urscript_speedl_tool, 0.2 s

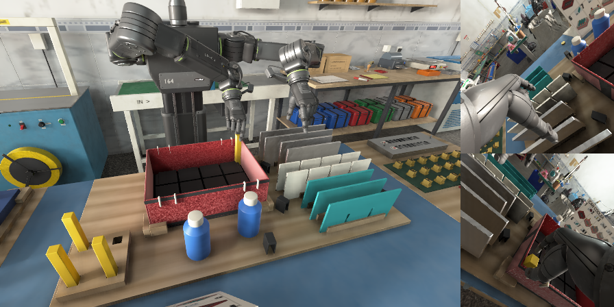R 33 346 681, -1 100 -1, 24 -1 -97, 21, tips 12 16 104, 13 63 105, 6 37 60, -8 34 52, -18 32 49. L 203 275 622, 0 100 0, -28 0 96, 61, tips 13 11 103, 13 -89 104, 5 -37 62, -8 -34 56, -18 -33 50. Base. Camera 482, 1 52 85, 100 -1 0

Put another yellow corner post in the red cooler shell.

speedl(in_tool([0.000, 0.001, -0.003, 0.00, 0.00, 0.00]), a=5) # right
rq_move(189) # right
set_thumb([0.000, 0.000, 0.000]) # right
set_index([0.000, 0.000, 0.000]) # right
set_middle([0.000, 0.000, 0.000]) # right
set_ring([0.000, 0.000, 0.012]) # right
set_little([0.000, 0.000, 0.000]) # right
speedl(in_tool([0.000, 0.000, 0.000, 0.00, 0.00, 0.00]), a=5) # left
rq_move(63) # left
set_thumb([0.000, 0.000, 0.000]) # left
set_index([0.000, 0.000, 0.000]) # left
set_middle([0.000, 0.000, 0.000]) # left
set_ring([0.000, 0.000, 0.000]) # left
set_little([0.000, 0.000, 0.000]) # left
set_base([0.000, 0.000, 0.00])
